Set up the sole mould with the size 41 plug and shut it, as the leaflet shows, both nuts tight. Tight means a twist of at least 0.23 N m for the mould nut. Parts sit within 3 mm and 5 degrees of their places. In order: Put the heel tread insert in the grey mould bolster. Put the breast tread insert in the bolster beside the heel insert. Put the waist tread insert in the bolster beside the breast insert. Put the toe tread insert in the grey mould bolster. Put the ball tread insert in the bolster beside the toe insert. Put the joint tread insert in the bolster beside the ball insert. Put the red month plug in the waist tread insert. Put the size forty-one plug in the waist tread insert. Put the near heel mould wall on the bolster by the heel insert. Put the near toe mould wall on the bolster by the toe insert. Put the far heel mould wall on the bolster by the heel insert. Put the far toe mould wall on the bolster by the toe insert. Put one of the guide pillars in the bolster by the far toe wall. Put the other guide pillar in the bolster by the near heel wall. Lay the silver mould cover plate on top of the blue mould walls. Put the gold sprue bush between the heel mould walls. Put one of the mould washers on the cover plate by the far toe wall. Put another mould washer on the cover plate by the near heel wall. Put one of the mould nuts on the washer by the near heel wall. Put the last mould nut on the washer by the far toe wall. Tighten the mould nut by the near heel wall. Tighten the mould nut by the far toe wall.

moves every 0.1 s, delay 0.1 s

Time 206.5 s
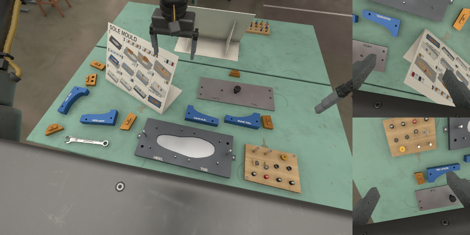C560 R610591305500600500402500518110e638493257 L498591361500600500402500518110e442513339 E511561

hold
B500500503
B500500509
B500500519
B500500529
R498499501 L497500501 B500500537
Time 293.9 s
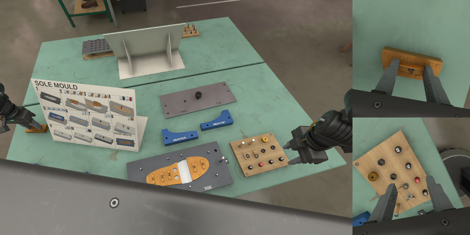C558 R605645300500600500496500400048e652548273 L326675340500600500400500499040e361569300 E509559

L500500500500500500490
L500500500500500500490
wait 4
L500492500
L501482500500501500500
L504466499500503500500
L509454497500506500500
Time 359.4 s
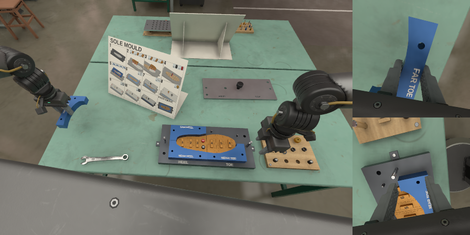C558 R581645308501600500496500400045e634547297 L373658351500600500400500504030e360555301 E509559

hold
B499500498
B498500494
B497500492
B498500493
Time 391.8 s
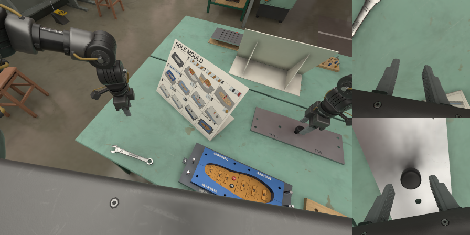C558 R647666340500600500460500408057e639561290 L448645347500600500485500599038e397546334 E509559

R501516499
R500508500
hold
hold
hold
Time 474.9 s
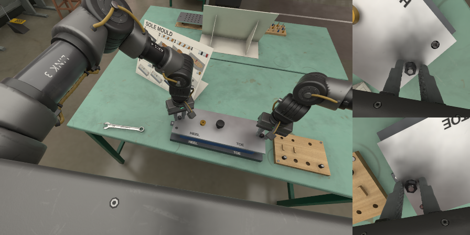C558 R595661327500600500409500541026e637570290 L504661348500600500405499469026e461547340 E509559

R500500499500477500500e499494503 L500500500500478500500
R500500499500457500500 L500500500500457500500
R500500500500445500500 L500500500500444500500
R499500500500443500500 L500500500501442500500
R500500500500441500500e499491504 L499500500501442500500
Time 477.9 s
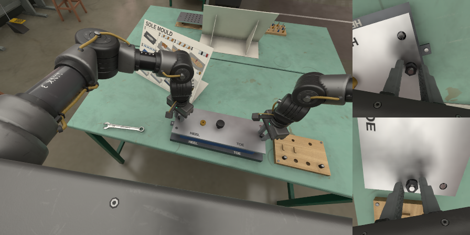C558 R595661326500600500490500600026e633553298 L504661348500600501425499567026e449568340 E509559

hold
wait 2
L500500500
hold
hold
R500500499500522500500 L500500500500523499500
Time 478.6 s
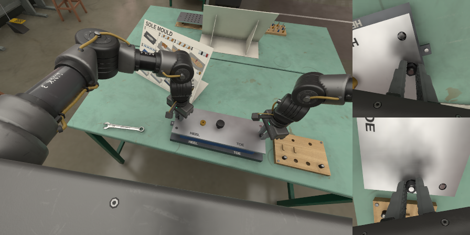C558 R595661327500600500490500599016e633553298 L504661348499600500426499567016e450568340 E509559

R500500499500545500500 L500500500500545500500
R500500499500557501500 L500500500500557500500e505484502
R500500499500558501500 L500500500500558500500
R500500499500559500500 L501500499500558500500
R500500499500559500500 L501500499500557500500
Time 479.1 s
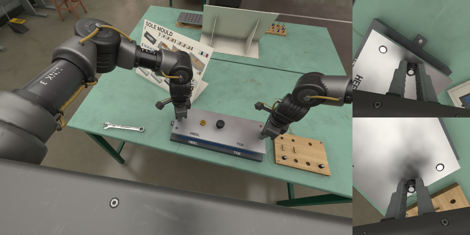C558 R595661327500600500571500571016e635557296 L504661349500600500506500600016e451561341 E509559

R500500498500558500500 L501499499500558500500e510484501
R499499498500558500500e502506497 L501499498500558500500
R499499498500559500500 L501499498500559500500
R499499498500558500500 L500499498500558500500
R499499498500559500500 L500499497500559500500
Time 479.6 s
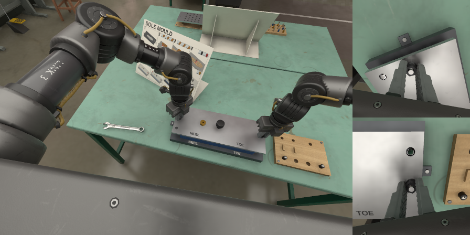C558 R595661327500600500599500488016e635560294 L504661349500600500582500557016e454555341 E509559

R499499498500558500500 L500499497500558500500e506492499
R499499498500558500500 L500499497500558500500e503498500
R498499498500558500500 L499499497500557500500
R498499498500559500500e501505498 L499499497500558500500e500501499
R498499498500558500500 L499499497500558500500
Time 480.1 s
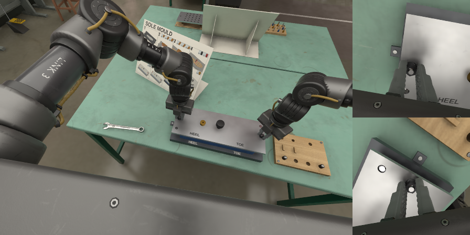C558 R595661326500600500543500410016e636565292 L504661349500600500592500461016e457551340 E509559

R498499498500558500500 L498499497500558500500e500501501
R498499499500559500500 L498499497500558500500e500501501
R498499499500559500500 L498499498500558500500e498503501
R498499499500559500500e500502499 L498499498500559500500e498501501
R498499499500558500500e500497501 L498499498500558500500e499501500
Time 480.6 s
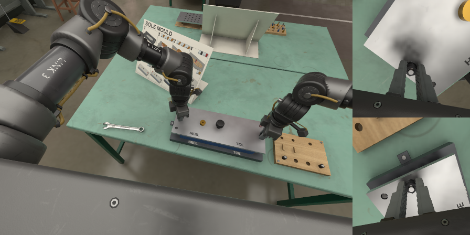C558 R595661326500600500447500415016e636568291 L504661348500600500516500401016e457552341 E509559

R498499499500558500500 L497499499500558501500e502499500
R498499499500558500500 L497499499500557501500e501500500
R499499500500559500500e500497501 L498499499500557500500
R499499500500558500500 L498499500500557500500
R499499500500554500510 L498499500501554500510
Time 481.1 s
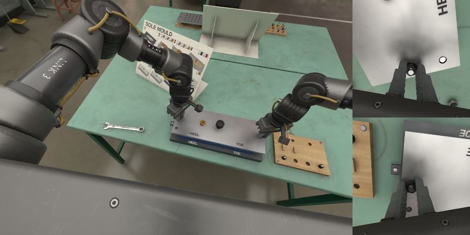C558 R595661327500600500400500510016e637567291 L504661348500600500419500442016e459550341 E509559

R499499500500535500500 L498499500501535501500
R499499500500515500500 L498498500501515501500
L498498500500503500500
R500499499500497499500 L499500500500496500500
R500500500500478500500e500494502 L500500501500477500500
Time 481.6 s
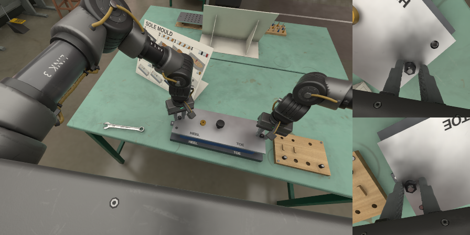C558 R595661327500600500408500540026e637569291 L504661348500600500405500469026e461547340 E509559

R500500500500457500500 L501500500500457500500
R500500500500444500500 L500500500500445500500
R500499500500442500500 L499500500500443500500
R500499500500442500500e499492503 L499500500500442500500
R500499500500442500500 L500500500500441500500
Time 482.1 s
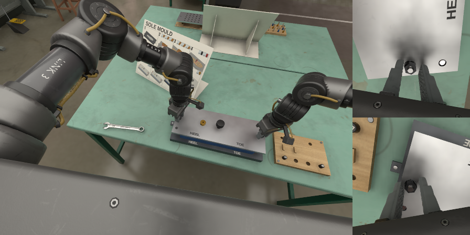C558 R595661327500600500411500454026e637565292 L504661348500600500464500407026e456554341 E509559

R500500500500443500500 L500500500500442500500
R500501499500442500500e498492504 L500500499500443500500
R500500500500442500500 L500500500500442500500
R499499500500442500500 L500500500500443500500
R499499500500442500500 L500500500500442500500
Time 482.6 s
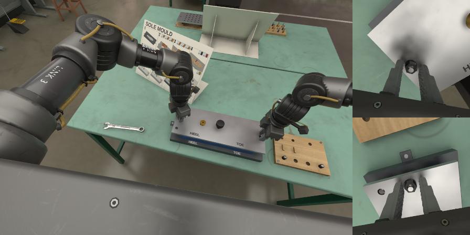C558 R595661327500600500482500402026e636562294 L504661348500600500551500414026e452561341 E509559

R500499500500442500500e498491504 L500500500500442500500
R500500500500442500500 L499501500500442500500
R500500500500443500500 L500500500500443500500e498508499
R500500499500443500500 L500500500500443500500e501500500
R500499500500442500500 L500500499500442500500
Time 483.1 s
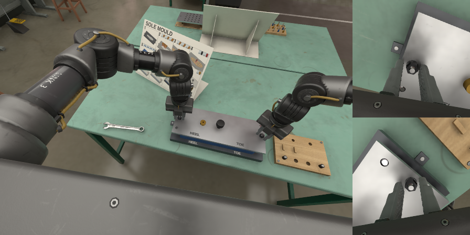C558 R595661326500600500579500439026e635557295 L504661348501600500600499507026e449567340 E509559

R500500500500442500500 L500500499500442500500e501501500
R500500500500443500500 L500500500500443500500e501500500
R500500500500442500500 L500499501500442500500e501499500
R500500500500441500500e499498501 L500500500499441500500e501498500
R500499500500442500500 L500500500500442500500e501498500
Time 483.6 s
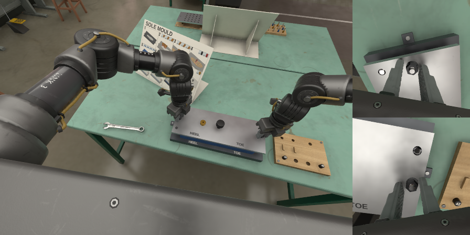C558 R595661327500600500594500535026e633554297 L504661348500600500547500588026e449568340 E509559

R501499500500442500500 L500500499500442500500e500500500
R500500500500442500500e500502499 L500500499500442500500e500501500
R500500500500442500500 L499500500500442500500e501499500
R500500499500442500500 L500500500500442500500e501500500
R500499500500446500500e501502499 L500499500500446500500e500501500
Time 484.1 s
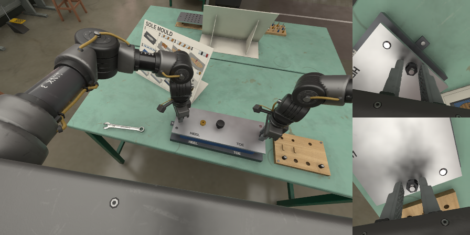C558 R595661327500600500521500598026e633553297 L504661348500600501451499587026e449568340 E509559

R499500500499464500500 L500500500500464500500
R500500500500485500500 L500500500500485500500
R500500500500497500500
R500500499500500500474 L500500500500500500474
hold
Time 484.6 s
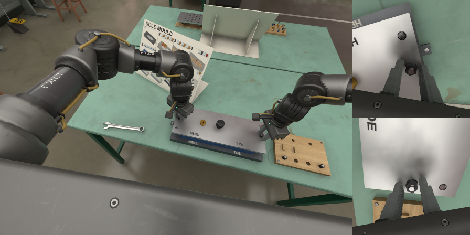C558 R595661327500600500488500599026e634554297 L504661348500600501426499567026e449568340 E509559

hold
hold
hold
hold
hold
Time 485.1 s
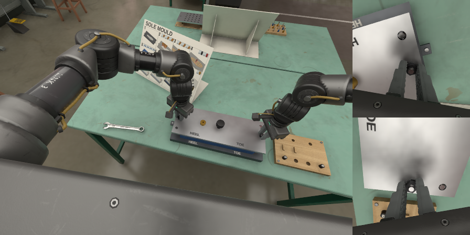C558 R595661327500600500489500599016e634554297 L504661348500600500426499567016e449568340 E509559

hold
R500500499500523500500 L499499499500522500500
R500500499500545500500 L500499499500545500500e504486502
R500500499500557500500 L500499499500557500500
R500500499500558500500 L500499499500558500500
R500500499500558500500 L500499499500558500500
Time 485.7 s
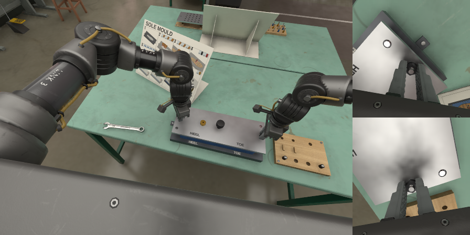C558 R595661327500600500546500589016e635557296 L504661348500600500475500597016e450564341 E509559

R500500499500558500500 L500499499500558500500e507484501
R500500498500558500500 L500499499500558500500
R499500498500558500500 L500499499500558500500
R499500498500559500500e501506498 L500499498500558500500e510484500
R499500498500558500500 L500499498500558500500
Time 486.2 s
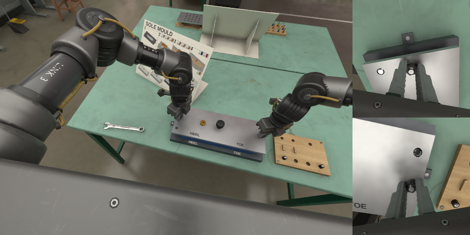C558 R595661327500600500600500498016e636562293 L504661348501600500576500565016e454556341 E509559

R499500498500558500500 L500499498500558500500
R499499498500558500500 L500499498501559500500e506491499
R499499498500558500500 L499499498501558500500e504495500
R498499498500558500500 L499499498500558500500e502498500
R498499498500558500500 L499499498500557500500e502500501
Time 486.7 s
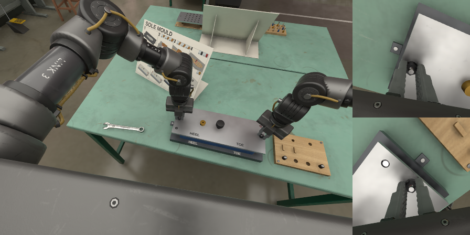C558 R595661327500600500552500414016e636565291 L504661348500600500596500471016e457552340 E509559

R498499498500558500500 L499499498500558500500e500500500
R498499498500557500500 L499499498500557500500e500500500
R498499499500558500500e500503499 L499499498500558500500e499502500
R498499499500558500500e500497501 L499499498500558500500e501500500
R498499499500558500500 L498499498500558500500e500499500
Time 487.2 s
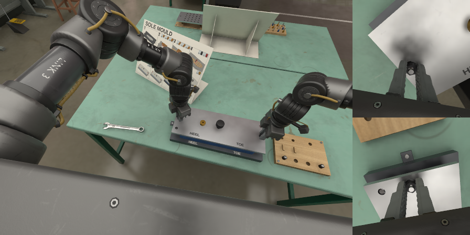C558 R595661326500600500464500407016e637568291 L504661348500600500536500407016e457552341 E509559

R498499499500558500500 L498499499500558500500e502499501
R498499499501559500500e500500500 L498498499501558500500e499500500
R498499500501558500500e500495502 L498498499501558500500e498503499
R499499500500558500500 L498498499500558500500
R499499500500558500500 L498498499500557501500
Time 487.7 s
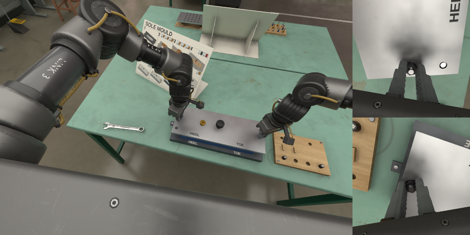C558 R595661326500600500400500490016e637567291 L504661348500600500433500426016e458551341 E509559

R499499500500555500510 L499498499500554501510
R499499500500536500500 L499498499500535501500
L499498500500515500500
hold
R500500500500496500500 L499500501500496500500
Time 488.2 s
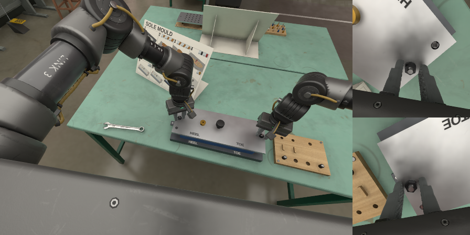C558 R595661327500600500409500541026e637569291 L504661348500600500405500469026e461548340 E509559

R500500500500478500500e500494502 L500500500500478500500
R500500499500457500500 L500500500500457500500
R500499500500445500500 L500500499500445500500
R499499500500442500500 L499500500500442500500
R500499500500442500500e500493502 L499500500500442500500
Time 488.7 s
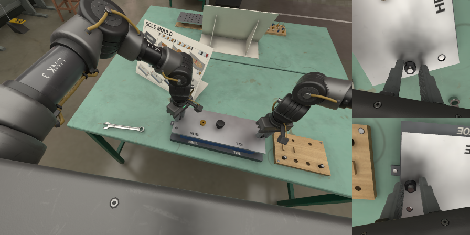C558 R595661327500600500403500474026e637567292 L504661348500600500446500416026e456553341 E509559

R500500500500442500500 L500500500500442500500
R500500500500442500500e500490503 L500500500500442500500
R500500500500442500500 L500501500500443500500
R500499500500442500500 L500500500500442500500
R500500500500442500500 L500500500500442500500
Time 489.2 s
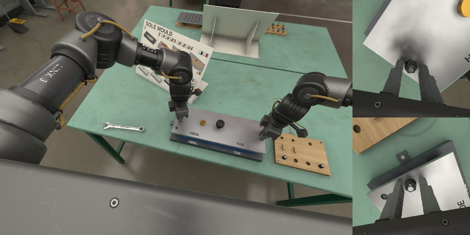C558 R595661327500600500461500408026e636563293 L504661348500600500533500406026e452559341 E509559

R500500500500442500500e498491504 L500500499500441500500
R500500500500442500500 L500500500500442500500
R499499500500442500500 L500500500500442500500
R499500499500442500500 L500500500500443500500e499506499
R500500499500443500500 L500500500500443500500e502500500
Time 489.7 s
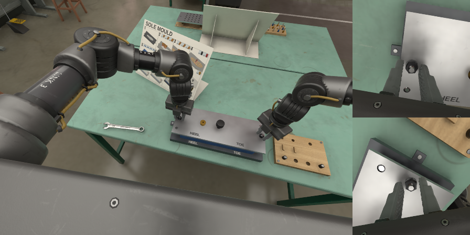C558 R595661327500600500557500418026e635560294 L504661348501600500598499478026e449567340 E509559

R501500500500442500500 L500500500500442500500e501499500
R501500500500442500500 L500500499499442500500e501501500
R500499500500442500500 L500500500499442500500e500500500
R499499500500442500500 L499500500500442500500e500501500
R499499500500442500500 L499499500500442500500e500500500
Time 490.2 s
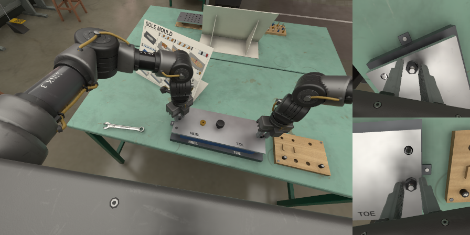C558 R595661327500600500599500514026e634555296 L504661348500600500564500577026e449567340 E509559

R500500500500442500500e498496503 L500499499500442500500e501500500
R500500500500441500500 L500500500500441500500e501500500
R501500500500442500500e499499501 L500500500500442500500e501501500
R500499500500442500500e501501499 L500500500500442500500e501498500
R500500499499442500500 L500500500500442500500
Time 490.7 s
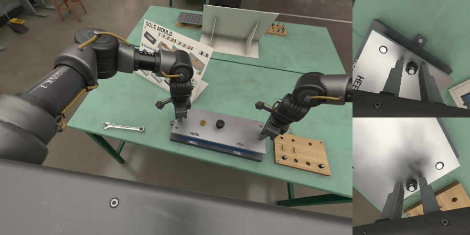C558 R595661327500600500550500587026e633553297 L504661348500600500478500598026e449568340 E509559

R500500500500446500500 L500500500500446500500e501498500
R500500500500464500500e500500500 L500500500500464500500
R500500500500485500500 L500499500500485500500
L500500499
R500499500500500500474 L500500500500500500474
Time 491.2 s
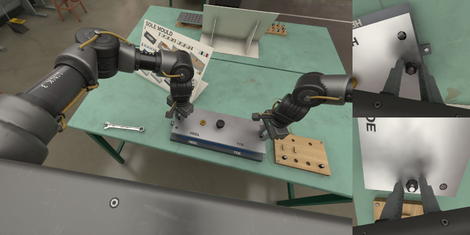C558 R595661327500600500490500599026e633554297 L504661348500600500425499566026e450567340 E509559

hold
hold
hold
R500500499
hold
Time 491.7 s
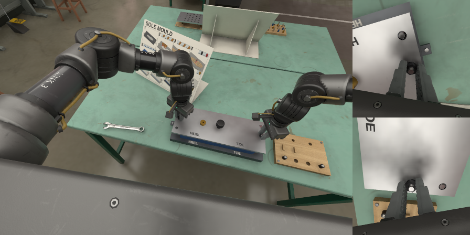C558 R595661327500600500490500599016e633554297 L504661348500600500425499567016e450567340 E509559

hold
L500500500500521500500e502491501
L500500500500543500500
L500500499500554500500
R500500499500504500500 L500500499500554500500
R500500499500522500500 L500499499500555500500e505485501
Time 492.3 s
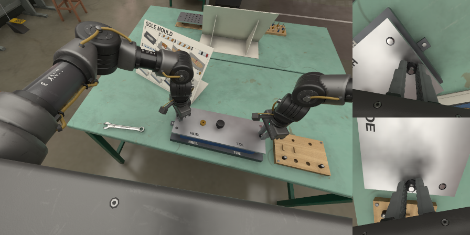C558 R595661327500600500490500600016e633554297 L504661348500600500472500596016e451562341 E509559

R500500499500543500500 L500499499500555500500
R500500499500555500500 L500499499500555500500
R500500499500557500500 L500499499500555500500e508484500
R500500499500557500500 L500499498500554500500
R500500499500558500500 L500499498500555500500
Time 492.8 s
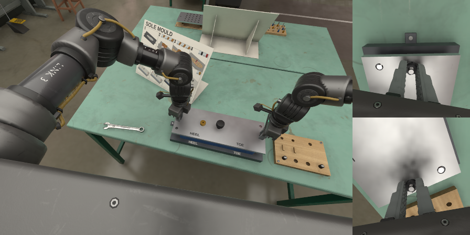C558 R595661327500600500555500584016e635557296 L504661348500600500555500584016e454557341 E509559

R500500498500558500500e502506497 L500499498500556500500
R499500498500557500500 L500499498500555500500e506492499
R499500498500558500500 L499499498500555500500e501498500
R499500498500557500500 L499499498500555500500e501498500
R499500498500557500500 L499499498500555500500e499501500
